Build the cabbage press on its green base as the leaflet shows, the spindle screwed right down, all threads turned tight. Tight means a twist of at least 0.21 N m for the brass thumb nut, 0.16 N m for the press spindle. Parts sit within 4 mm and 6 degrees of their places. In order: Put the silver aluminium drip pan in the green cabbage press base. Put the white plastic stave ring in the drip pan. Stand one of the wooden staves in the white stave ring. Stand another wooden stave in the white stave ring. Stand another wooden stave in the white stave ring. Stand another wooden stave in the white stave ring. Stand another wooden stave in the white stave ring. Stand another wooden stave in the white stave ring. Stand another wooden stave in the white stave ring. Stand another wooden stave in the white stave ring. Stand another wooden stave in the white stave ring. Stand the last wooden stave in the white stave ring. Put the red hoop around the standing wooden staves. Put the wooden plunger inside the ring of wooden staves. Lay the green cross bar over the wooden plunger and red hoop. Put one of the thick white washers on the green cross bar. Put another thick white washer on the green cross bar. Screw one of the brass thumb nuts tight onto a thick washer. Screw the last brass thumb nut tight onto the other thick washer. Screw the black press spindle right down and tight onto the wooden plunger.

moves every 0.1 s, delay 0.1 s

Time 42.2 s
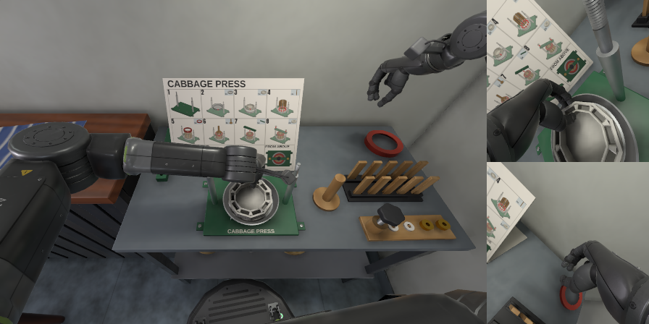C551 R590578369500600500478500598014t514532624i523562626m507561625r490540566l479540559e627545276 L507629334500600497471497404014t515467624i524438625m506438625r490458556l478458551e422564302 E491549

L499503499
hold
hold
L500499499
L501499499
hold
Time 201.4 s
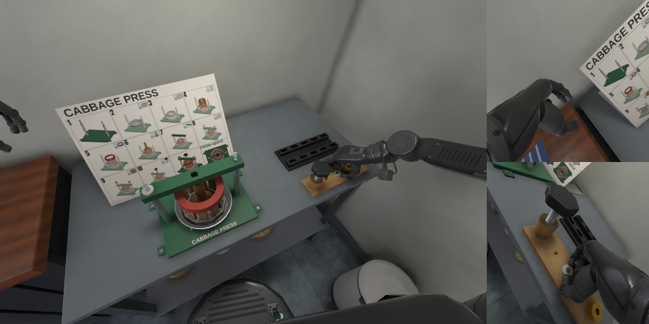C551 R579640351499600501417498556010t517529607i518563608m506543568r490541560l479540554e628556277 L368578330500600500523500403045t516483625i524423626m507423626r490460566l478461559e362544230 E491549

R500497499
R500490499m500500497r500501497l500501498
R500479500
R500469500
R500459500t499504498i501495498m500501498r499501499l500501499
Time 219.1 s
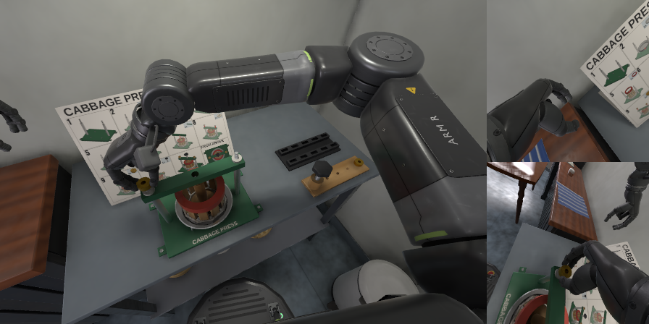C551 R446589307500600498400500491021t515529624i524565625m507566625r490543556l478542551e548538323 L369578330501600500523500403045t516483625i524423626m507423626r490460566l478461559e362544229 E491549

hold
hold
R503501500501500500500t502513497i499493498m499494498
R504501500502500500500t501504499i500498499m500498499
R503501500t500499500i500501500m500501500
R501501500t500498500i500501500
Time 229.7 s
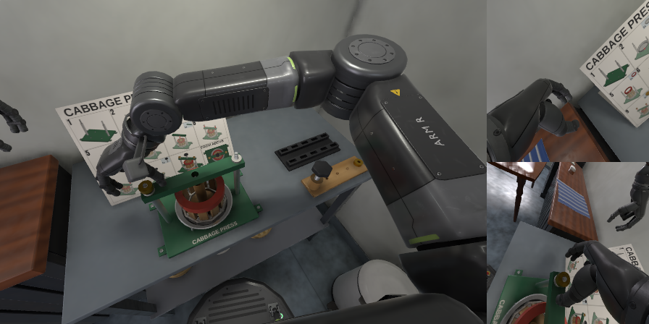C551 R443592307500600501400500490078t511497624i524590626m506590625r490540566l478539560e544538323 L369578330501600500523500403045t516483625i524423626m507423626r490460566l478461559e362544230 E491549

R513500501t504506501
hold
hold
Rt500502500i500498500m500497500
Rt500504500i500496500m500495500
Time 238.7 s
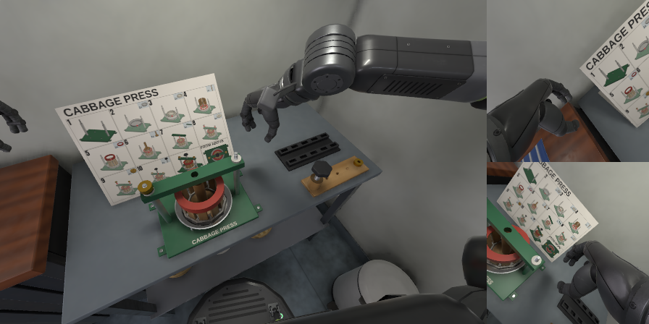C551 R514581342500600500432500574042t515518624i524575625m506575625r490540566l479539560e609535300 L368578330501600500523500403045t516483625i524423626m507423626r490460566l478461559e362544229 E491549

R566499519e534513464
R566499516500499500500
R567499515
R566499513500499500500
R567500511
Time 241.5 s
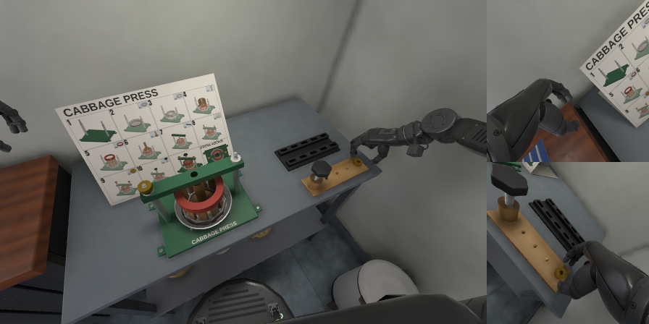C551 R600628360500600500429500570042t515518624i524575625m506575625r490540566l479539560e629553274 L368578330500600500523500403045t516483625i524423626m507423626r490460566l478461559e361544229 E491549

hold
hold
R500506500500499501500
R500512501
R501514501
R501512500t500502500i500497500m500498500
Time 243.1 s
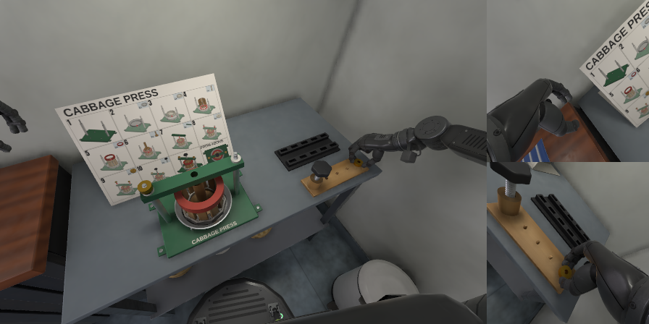C551 R600635360499600500428499570021t515528624i524564625m506565625r490540563l479539557e628555276 L368578330500600500523500403045t516483625i524423626m507423626r490460566l478461559e361544229 E491549

Rr500500497
R500493500r500500497l500500498
R500481499r500500497l500500498
R500466500500499500500
R500453500500498500500r500501498l500501498
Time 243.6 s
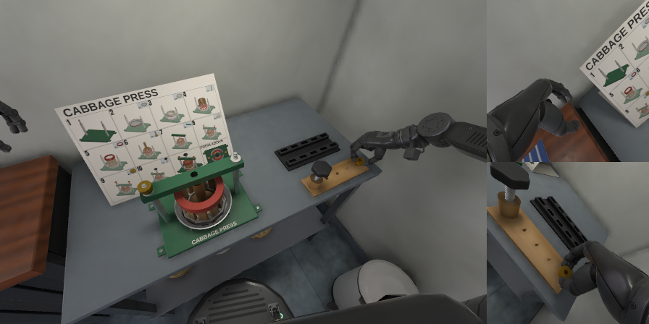C551 R600628360499600500428500569021t515527624i525563626m507564625r490540559l479540553e629553274 L368578329500600500523500403045t516483625i524423626m507423626r490460566l478461559e361544229 E491549

R499443500500497500500
R498435500500496500500
R491435500500495500500r499501498l500501499
R478437500500494500500
R462448499499494500500e497489510
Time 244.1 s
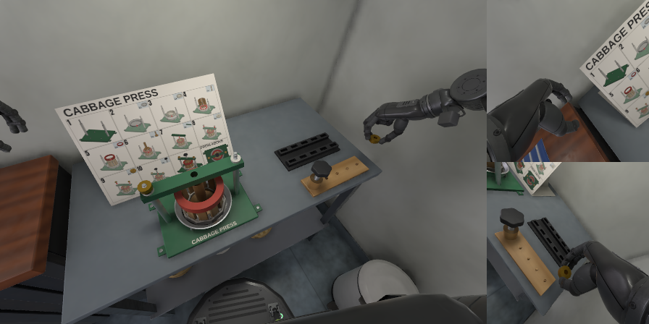C551 R596599360500600501423499564021t515527624i525563626m507564625r490541557l478541551e630549271 L368578330500600500523500403045t516483625i524423626m507423626r490460566l478461559e361544229 E491549

R448462499499494500500r500502499e494488515
R438476498500494500500e492489519 Le501498499
R432488498500495500500e491493522
R430494496500496500500e489494524
R431497494500496500500e486493526
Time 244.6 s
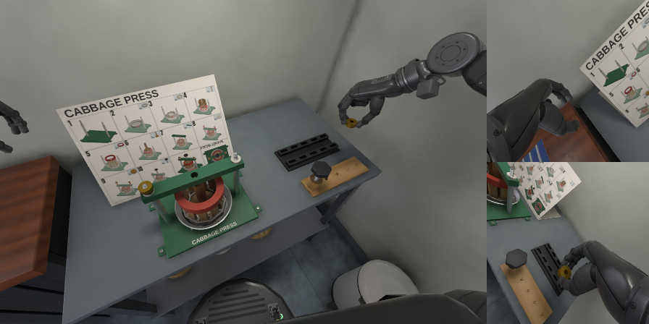C551 R567588359500600500418500557021t515527624i525563626m507564625r490543556l478541551e626545280 L368578330500600500523500403045t516483625i524423626m507423626r490460566l478461559e362544229 E491549

R432497490500495500500e484492525
R433496486500495500500e482491527
R433495481500495500500e481489526
R434494477500496501500e479489526
R437494474500496501500e476487526
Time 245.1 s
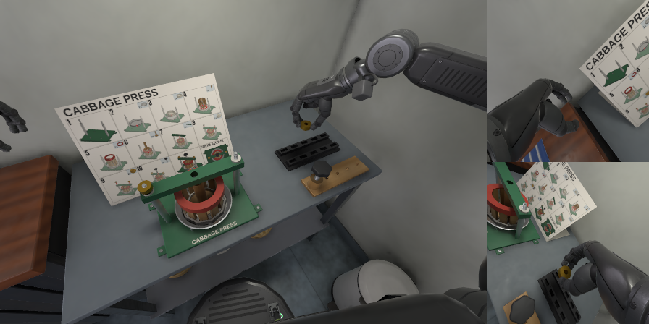C551 R534586352501600500414501550021t515527624i525563626m507564625r490543556l478541551e617540293 L368578330500600500523500403045t516483625i524423626m507423626r490460566l478461559e362544229 E491549

R439493471500496500500e476487525
R441492468500495500500e473486525
R443492467500495501500e468485525
R449493470500496501500
R455494474500497501500
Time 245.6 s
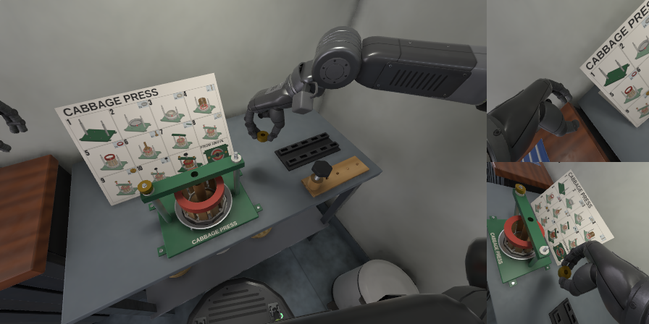C551 R505583336501600500410501544021t515527624i525563626m507564625r490543556l478541551e602532306 L368577329500600500523500403045t516483625i524423626m507423626r490460566l478461559e362544229 E491549

R466498480500498500500
R477504486500498500500
R488506491
hold
hold
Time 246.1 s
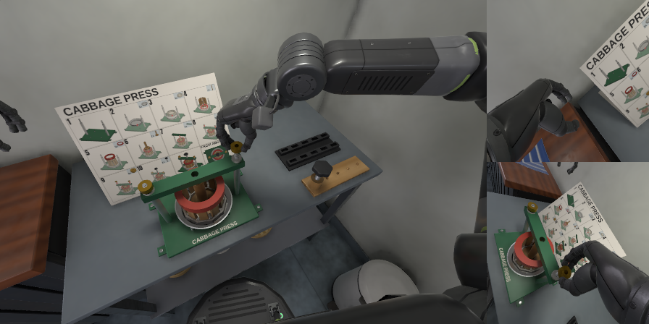C551 R494584330501600500409501541021t515527624i525563626m507564625r490543556l478541551e594530311 L369577329501600500523500403045t516483625i524423626m507423626r490460566l478461559e362544229 E491549

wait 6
R502499499
hold
hold
hold
R501503500500500502500
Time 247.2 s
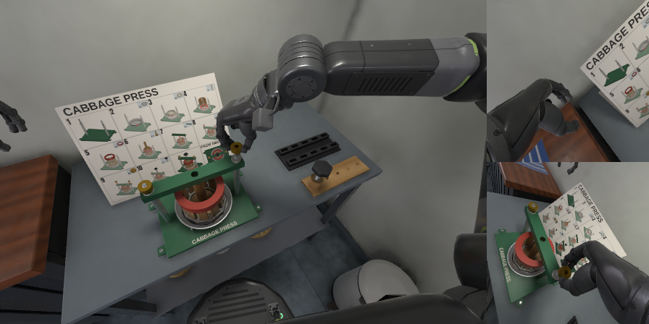C551 R494584330501600500409501541021t515527624i525563626m507564625r490543556l478541551e594531311 L368577329501600500523500403045t516483625i524423626m507423626r490460566l478461559e362544229 E491549

R500507500499500503500
R500509500
R500508500
R501507499
R501507499e501499500
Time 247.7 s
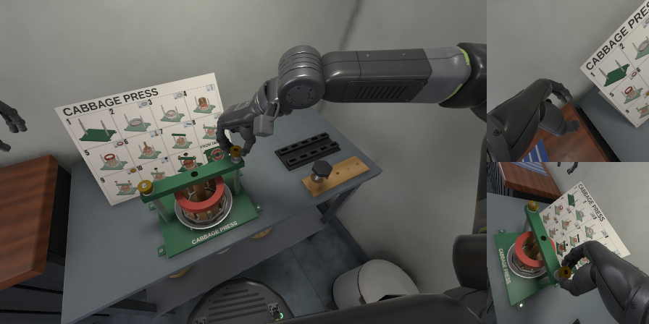C551 R494588330498600499409499541021t515527624i525563626m507564625r490543556l478541551e595533311 L368577329501600500523500403045t516483625i524423626m507423626r490460566l478461559e362544229 E491549

Re500499500
hold
Rt503518495m499493498
hold
hold
R504501498501500499500t501509498i499495499m500496499
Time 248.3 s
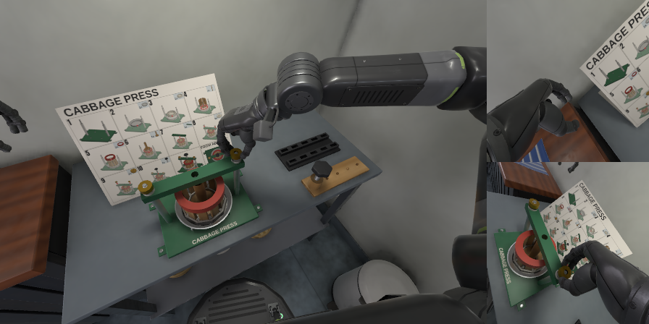C551 R494590330498600499409499541021t515527624i525563626m506564625r490543556l478541551e595534311 L368578330501600500523500403045t516483625i524423626m507423626r490460566l478461559e362544229 E491549

R505502497502500498500t500499500i500499500m501500500
R504502498i500501500m501501500
R502502499t500497500i500501499m500501499
R500502500t500497500i499501499m500501499
R499501500t500496500i499502500m500502500
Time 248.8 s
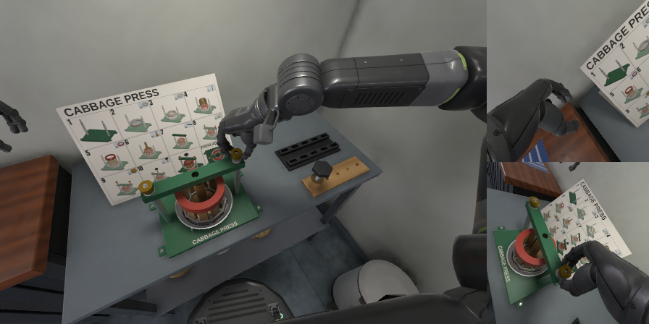C551 R494590330500600501409500541026t515525624i525567625m506567625r490543556l478541551e595533311 L369578330501600500523500403045t516483625i524423626m507423626r490460566l478461559e362544229 E491549

R498500501t500492500i500510500m500509500r500498504l500499502
R496499501t500487500i499515500m500514500r500499504l500498505
R489499500t500483501i499517500m500517500r500498507
R482499498t500484501i499515500m500516500
R480499499t500491500m500510500r500500503l501500502
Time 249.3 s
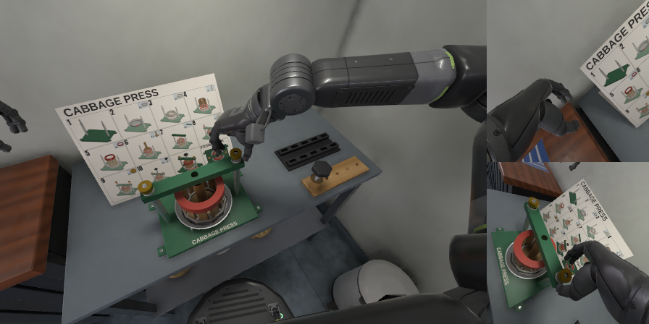C551 R490590330500600500409500541063t515507625i524586626m506585625r490541563l478539556e590533314 L368578330501600500523500403045t516483625i524423626m507423626r490460566l478461559e362544229 E491549

R483499501r500500502
R487499505r500500502l500500502
R489499509l500500502
R492499512r500500502
R495499515t496508501e494498502
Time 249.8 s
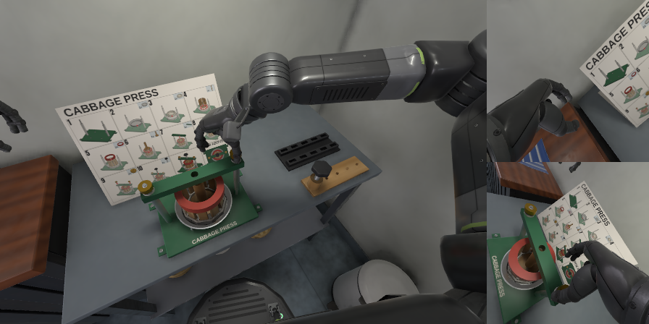C551 R483591333500600500409500542078t522497624i524590626m506590625r490541565l478539559e583533318 L368578330500600500523500403045t516483625i524423626m507423626r490460566l478461559e362544230 E491549

R500499517t491510501l501500501
R506499517t490511501
R511499513t484510500
R515500510t480508500
R516500505t477504500
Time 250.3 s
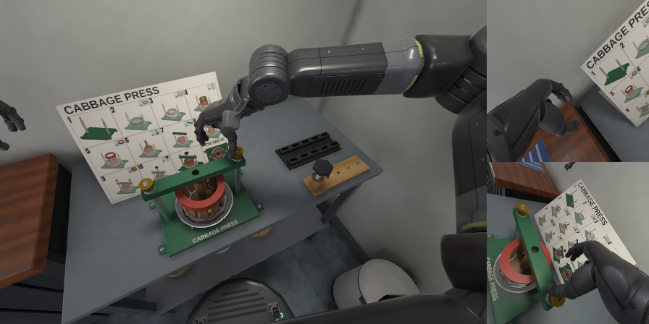C551 R484589336500600499410500543067t534508624i524590626m506590625r490541566l479539560e585532317 L369577329501600500523500403045t516483625i524423626m507423626r490460566l478461559e363544230 E491549

R516501501t471501500
R514501498t468496499
R510502496t467491498
R505502496t466488497
R497501497t472495496
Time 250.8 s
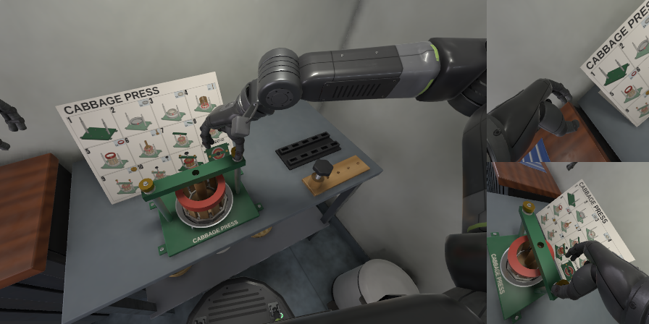C551 R487589333500600500410500543073t507502623i524590626m506590625r490541566l479539560e588532315 L369576329500600500523500403045t516483625i524423626m507423626r490460566l478461559e362543230 E491549

R489500497
R486500498t495501499
R487499501t501503500
R489500504t509504503
R494500507t515504504
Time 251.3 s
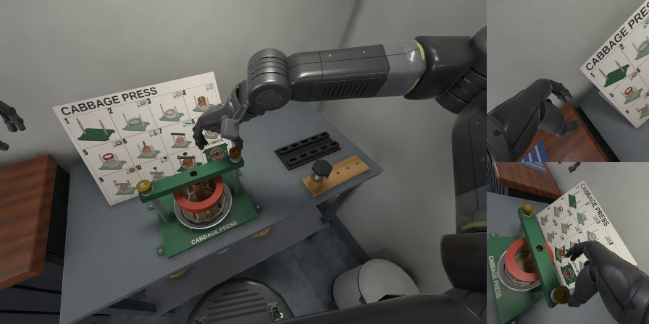C551 R482590333500600501409500541071t488503619i524590626m506590625r490541566l479539560e582532317 L368577329501600500523500403045t516483625i524423626m507423626r490460566l478461559e362544229 E491549

R499500509t517502505e497498501
R505500509t518500504
R510500507t516499502
R514501504t516498501
R515501500t516496501
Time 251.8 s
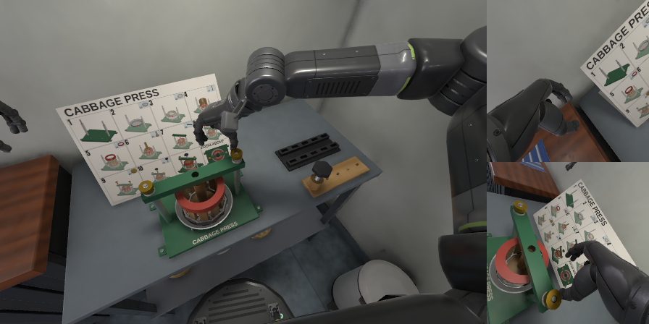C551 R483591338500600500409500541065t509510624i524590626m506590625r490541566l479539560e584533317 L369578329501600500523500403045t516483625i524423626m507423626r490460566l478461559e362544229 E491549

R514501494t515493500
R512501488t513490500
R508501484t513488500
R503500481t515488500
R497499482
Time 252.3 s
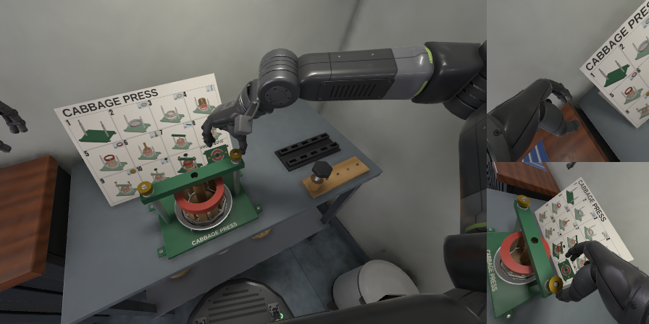C551 R487591334500600500409500540077t517498624i524590626m506590625r490541566l479539560e587533314 L368578329500600500523500403045t516483625i524423626m507423626r490460566l478461559e362544228 E491549

R492499487t510501500
R489500495t496504500
R489500500t490505500
R490499504t490504500
R493499507t493503500
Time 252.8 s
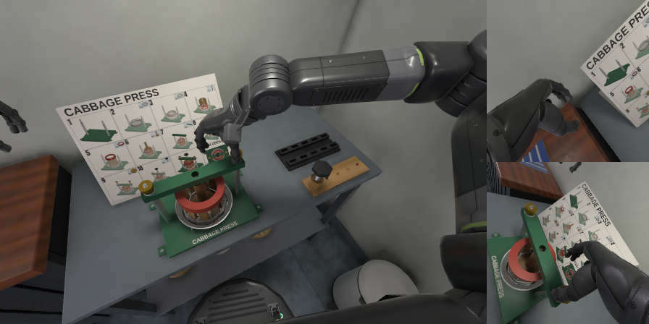C551 R483591332500600500409500541076t521499624i524590626m506590625r490541566l479539560e583533317 L369578330501600500523500403045t516483625i524423626m507423626r490460566l478461559e362544229 E491549

R496499511t492506501
R499499514t491507501
R501499512t489507500
R503500509t487505500
Rt485502499
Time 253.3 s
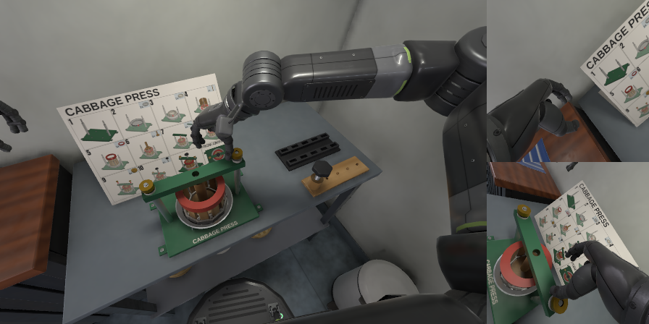C551 R481591336500600500409500542066t522509625i524590626m506590625r490541566l479539560e582534318 L369578330501600500523500403045t516483625i524423626m507423626r490460566l478461559e363544230 E491549

Rt484498499
Rt488494499
Rt491492499
Rt496490499
Rt499489499
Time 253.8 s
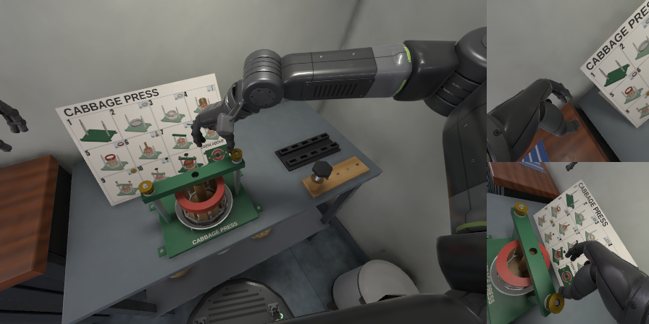C551 R481591336500600500409500541064t507511624i524590626m506590625r490541566l479539560e582534318 L369578330501600500523500403045t516483625i524423626m507423626r490460566l478461559e362544229 E491549

Rt501488499
Rt503487499
R505500499t505486499
R508499501t506485499
R512499503t506484498e507499497
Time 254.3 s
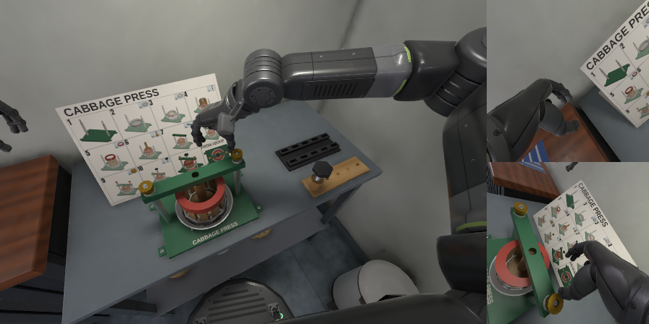C551 R481591337500600501409499541065t510510624i524590626m506590625r490541566l479539560e582534317 L369578329501600500523500403045t516483625i524423626m507423626r490460566l478461559e363544229 E491549

R516499502t506482498e509499496
R518500498t506481498e511499495
R516500492t508482498
R512500488t509489498
R505499487t508497499
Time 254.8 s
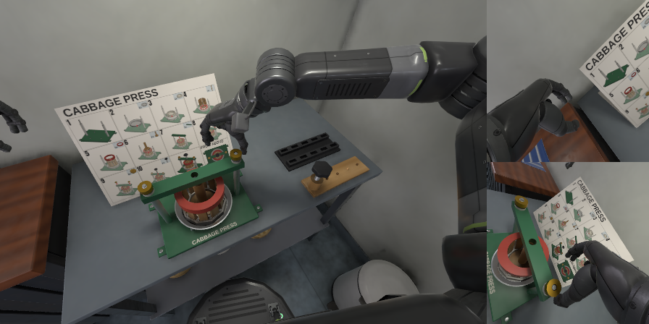C551 R487591336500600500409500541084t517491622i524590626m506590625r490541566l479539560e587533315 L369578329500600500523500403045t516483625i524423626m507423626r490460566l478461559e362544229 E491549

R501500488t500508502
R497500489t497511502
R494499491t496511502
R491499494
R488499498t499508501
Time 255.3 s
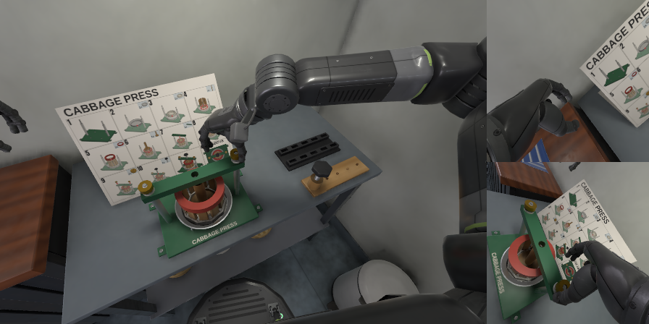C551 R485591332500600500409500541078t515496624i524590626m506590625r490541566l479539560e585533316 L368578330501600500523500403045t516483625i524423626m507423626r490460566l478461559e362544229 E491549

R487499503t500510501
R489499509t499512501
R494499514t496513501
R500499516t493513501
R507500515t490508500
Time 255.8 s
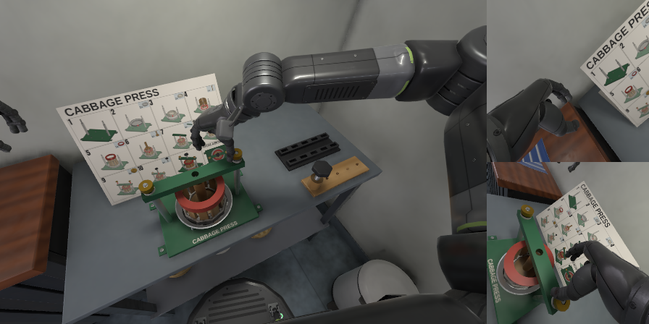C551 R481591335500600500409500542066t522509625i524590626m506590625r490541566l479539560e582533318 L369578330501600500523500403045t516483625i524423626m507423626r490460566l478461559e362544230 E491549

R512501512t489502499
R515501507t490496499e510500496
R516501501t492491499e511498495
R514501495t496488500
R512501490t500486500
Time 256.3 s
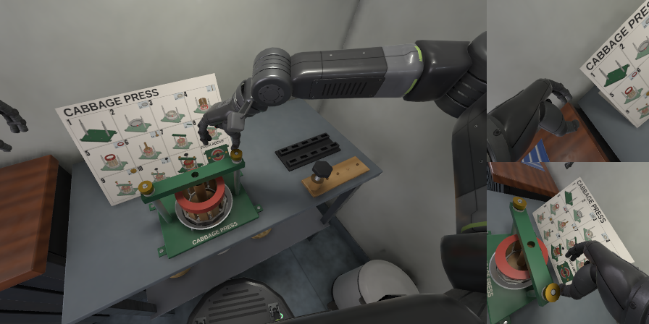C551 R486591337500600500409500541062t508513624i524590626m506590625r490541566l479539560e586533316 L369578330500600500523500403045t516483625i524423626m507423626r490460566l478461559e362544229 E491549

R507500487t503487500
R502500485t506489499
R497499486t508493500
R493499489t510497500
R489499493t510501501
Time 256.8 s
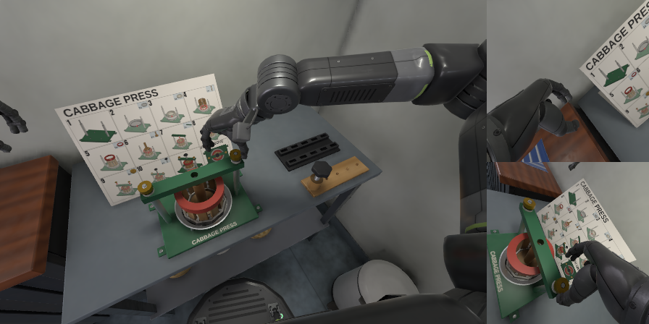C551 R486592332500600500409500541079t510496623i524590626m506590625r490541566l479539560e586533316 L368578329501600500523500403045t516483625i524423626m507423626r490460566l478461559e362544229 E491549

R487499498t509504501
R487499503t506506501
R490499508t502508501
R495499512t498508501
R501499514t496509501
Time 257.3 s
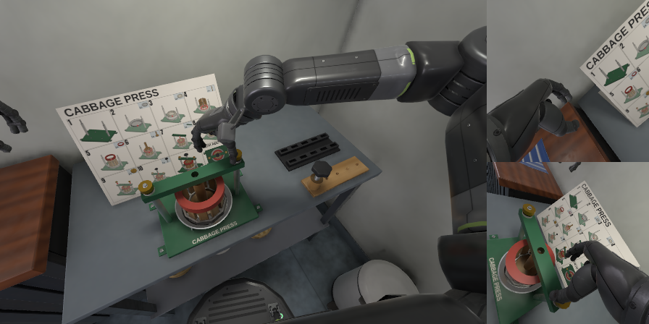C551 R481592334500600500409500541076t524499624i524590626m506590625r490541566l479539560e582533318 L368578330501600500523500403045t516483625i524423626m507423626r490460566l478461559e362544230 E491549

R506500514t494508500
R511500513
R515501510t487503500
R517502506t484497500
R518503499t482490501
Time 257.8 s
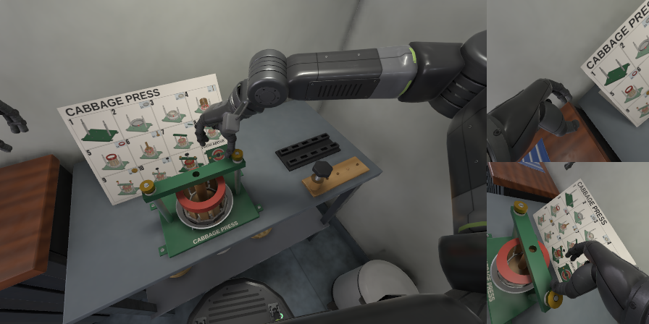C551 R484591337499600500409499542056t529519623i524590626m506590625r490541566l479539560e585534317 L369578330501600500523500403045t516483625i524423626m507423626r490460566l478461559e363544230 E491549

R517503494t481483500e510499495
R514504490t478475499e508498496
R510505487t480468498e504499498
R505505485t487461498e499499500
R497504485t499465497
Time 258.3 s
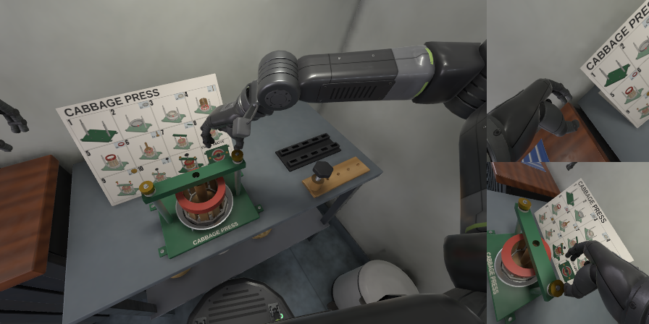C551 R487592333500600500409500541073t498502622i524590626m506590625r490541566l479539560e588533315 L369578329500600500523500403045t516483625i524423626m507423626r490460566l478461559e362544229 E491549

R489500492t508484498
R487499498t513506503
R488500504t513513504
R492500508
R495499512t505518503
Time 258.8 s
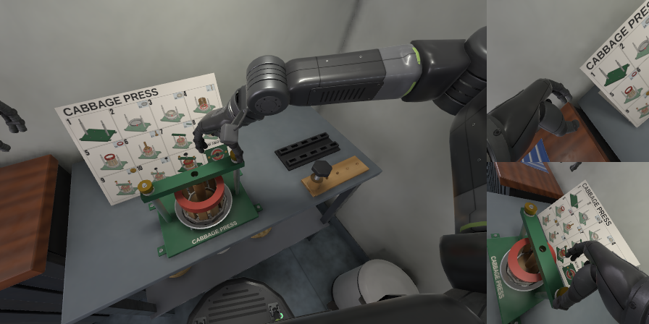C551 R482592332500600500409500541083t519492623i524590626m506590625r490541566l479539560e582533318 L368577330501600500523500403045t516483625i524423626m507423626r490460566l478461559e362544230 E491549

R499500515t497517501
Rt494516501
Rt492512500
R503501505t490507500
Rt487502500
